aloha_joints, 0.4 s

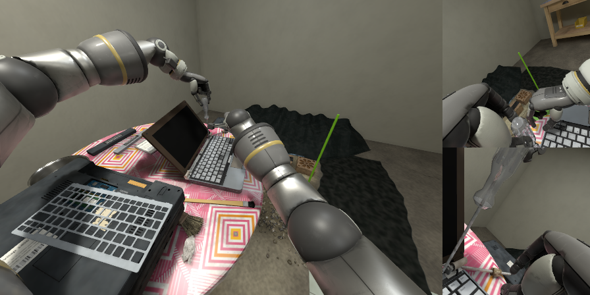R joints 114 -19 -46 47 9 -44 34, 916 237 67, 33 28 -90, 85 34 41, 7, tips 13 25 105, 13 53 106, 6 37 62, -8 34 55, -18 33 50. L joints -25 127 81 63 129 -61 -24, 868 303 190, -8 -31 -95, -84 53 -10, 7, tips 14 -24 104, 13 -51 105, 5 -38 52, -9 -36 47, -18 -35 43. Torso joints 8. Camera 411 35 389, 72 32 -61, 40 -91 0
[-0.437, 2.217, 1.421, 1.107, 2.254, -1.068, -0.424, 0.09, 0.014, -0.024, 0.104, 0.013, -0.051, 0.105, 0.005, -0.038, 0.052, -0.009, -0.036, 0.047, -0.018, -0.035, 0.043, 1.992, -0.329, -0.795, 0.813, 0.159, -0.775, 0.591, 0.09, 0.013, 0.025, 0.105, 0.013, 0.053, 0.106, 0.006, 0.037, 0.062, -0.008, 0.034, 0.055, -0.018, 0.033, 0.050, 0.008]

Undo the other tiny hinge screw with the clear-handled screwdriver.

[-0.497, 2.387, 1.489, 0.767, 2.372, -1.387, -0.818, 0.00, 0.014, -0.042, 0.098, 0.016, -0.034, 0.098, 0.005, -0.038, 0.052, -0.009, -0.035, 0.047, -0.018, -0.034, 0.044, 1.993, -0.329, -0.794, 0.810, 0.161, -0.773, 0.590, 0.09, 0.013, 0.026, 0.104, 0.013, 0.053, 0.106, 0.006, 0.037, 0.062, -0.008, 0.034, 0.055, -0.018, 0.033, 0.050, 0.008]
